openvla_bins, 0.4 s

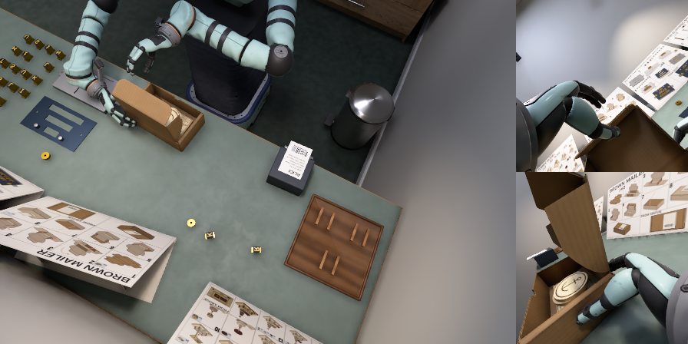R -409 -207 1080, 87 13 48, 5 94 -35, 81, tips 13 -11 103, 18 88 104, 3 90 105. L -335 -285 912, -49 78 40, 35 -25 90, 48, tips 13 -9 105, 18 -69 105, 4 -69 106. Base. Camera 1022, 8 -35 -93

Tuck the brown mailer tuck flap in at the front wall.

128 128 128 128 128 128 255 128 128 128 128 128 128 128 128 128 113 149 112 169 161 127 152 128 128 128 128 128 128 128 128 128 128 128 128
